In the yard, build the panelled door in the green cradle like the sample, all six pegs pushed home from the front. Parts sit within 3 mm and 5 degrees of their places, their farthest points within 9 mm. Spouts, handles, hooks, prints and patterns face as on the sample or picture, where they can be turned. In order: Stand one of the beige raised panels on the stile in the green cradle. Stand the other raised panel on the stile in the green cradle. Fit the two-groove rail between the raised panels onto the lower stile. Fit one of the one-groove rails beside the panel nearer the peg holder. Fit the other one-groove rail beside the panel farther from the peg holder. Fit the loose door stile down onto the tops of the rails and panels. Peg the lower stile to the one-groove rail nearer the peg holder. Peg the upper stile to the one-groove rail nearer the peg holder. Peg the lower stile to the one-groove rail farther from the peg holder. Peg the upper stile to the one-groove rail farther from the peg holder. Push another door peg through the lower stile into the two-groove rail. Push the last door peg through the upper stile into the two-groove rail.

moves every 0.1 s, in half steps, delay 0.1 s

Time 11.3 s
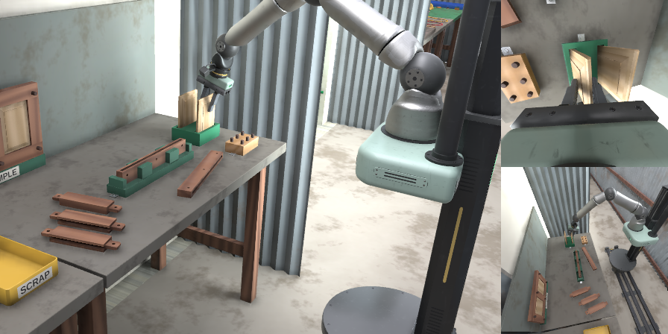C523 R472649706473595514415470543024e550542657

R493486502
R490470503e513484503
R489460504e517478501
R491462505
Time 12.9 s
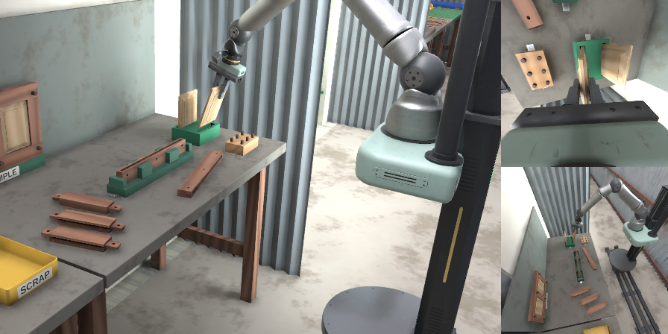C523 R482635701471595515415468542017e560526653

hold
hold
hold
hold
R494496485
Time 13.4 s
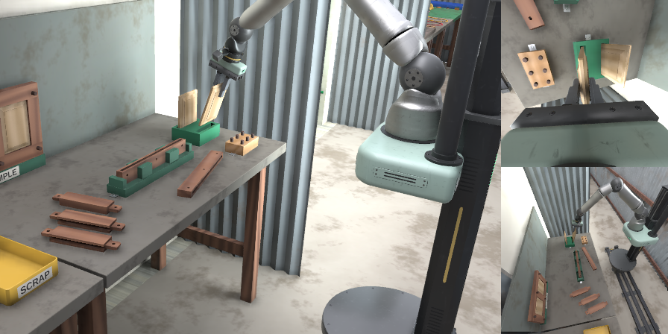C523 R482635701471595515415468543017e560526653

R485494463
R475490435
R467486412
R461484397498500499500
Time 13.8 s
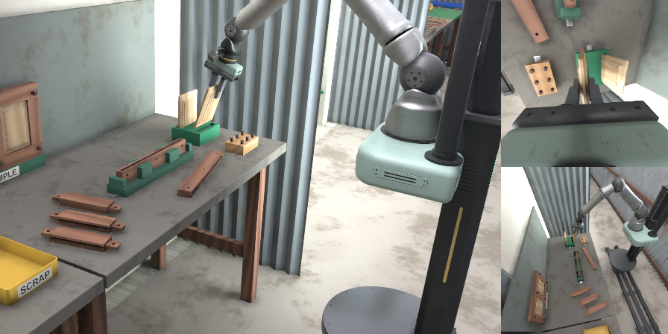C523 R477633687471595515415468543017e557523644

R459484390
R456484387
R455482385500500500500
R457482386e481498437
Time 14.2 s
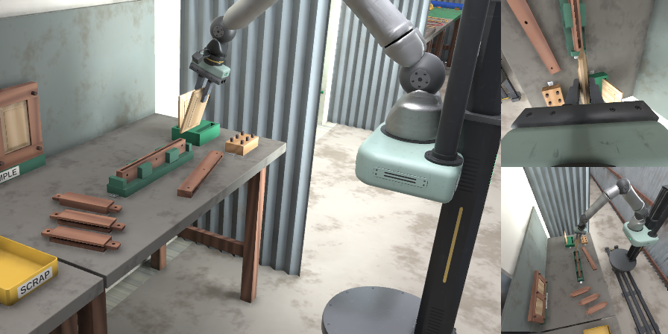C523 R466629659472595514415469543017e552521629

R457484389500500497500e481504443
R461496407
R465510427
R477520462
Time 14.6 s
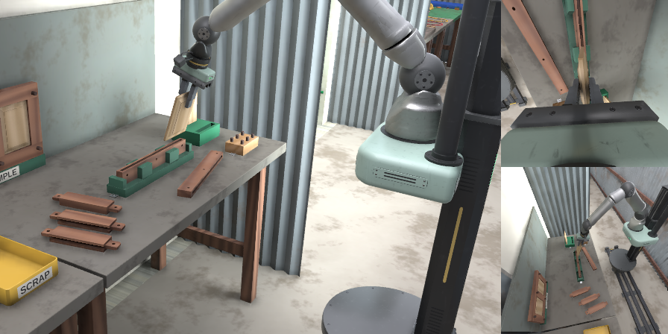C523 R458629641474595514415470543017e548523617

R486526489
R493518502
R499506502
hold
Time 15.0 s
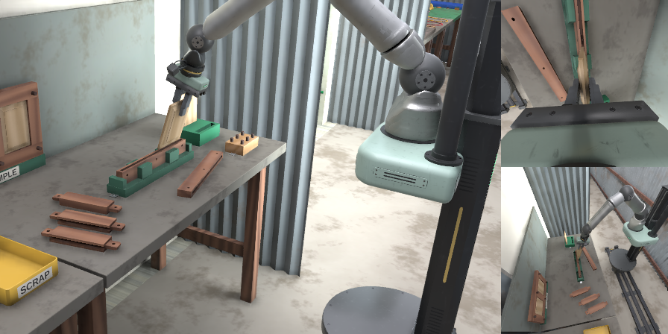C523 R456633640473595514415470543017e545526617

hold
hold
R497506500
R493514502
R493520502
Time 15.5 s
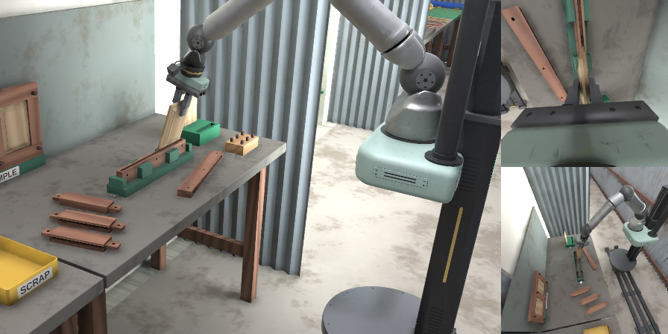C523 R456634640473595514415470543017e544527617

R496520502500500503500
R502514501504500505500
R507506498505500509500
hold
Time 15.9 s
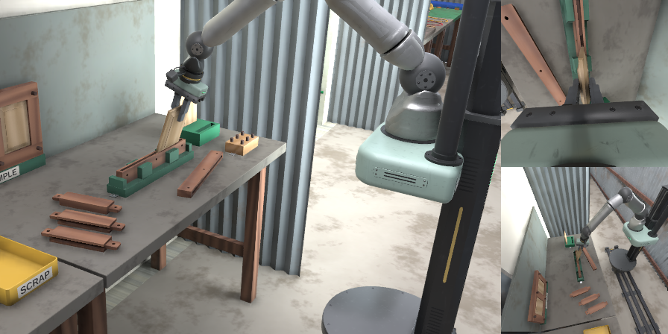C523 R456638640469594515416465542017e544528616

hold
hold
hold
R499506502500500500524
